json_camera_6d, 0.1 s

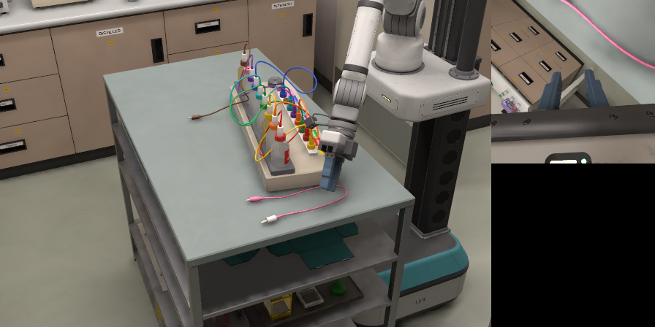R 195 52 1439, -24 97 -6, 49 17 85, 30. Base. Camera 924, -3 -83 -55
{"arm": {"position": [0.195, 0.052, 1.439], "rotation": [-0.837, -0.173, 0.519, 0.493, 0.174, 0.853], "gripper": 0.030}, "base": [0.000, 0.000, 0.000]}

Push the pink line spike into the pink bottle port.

{"arm": {"position": [0.162, 0.063, 1.432], "rotation": [-0.934, -0.265, 0.238, 0.241, 0.021, 0.970], "gripper": 0.030}, "base": [0.000, 0.000, 0.000]}
